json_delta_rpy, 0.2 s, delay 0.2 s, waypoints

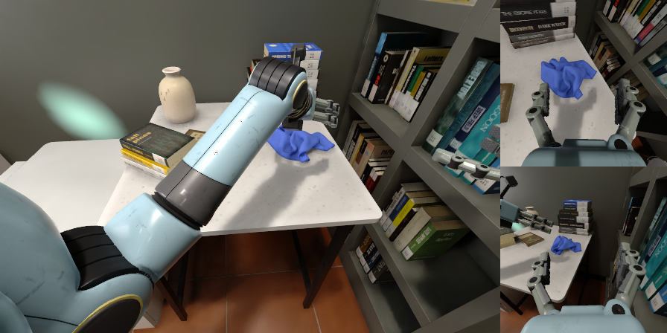R 613 -26 939, 50 86 -7, 87 -49 5, 104. L 586 255 906, 81 13 -58, 27 -95 17, 103. Head 40 41. Camera 137 54 1158, 58 49 -66, 64 -77 0

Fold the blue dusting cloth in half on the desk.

{"right": {"position": {"x": -1.1, "y": 0.1, "z": -20.5}, "rotation": {"roll": 0.0, "pitch": -0.1, "yaw": 0.0}}, "left": {"position": {"x": 0.3, "y": 0.0, "z": -20.5}, "rotation": {"roll": 0.0, "pitch": -0.2, "yaw": 0.0}}}
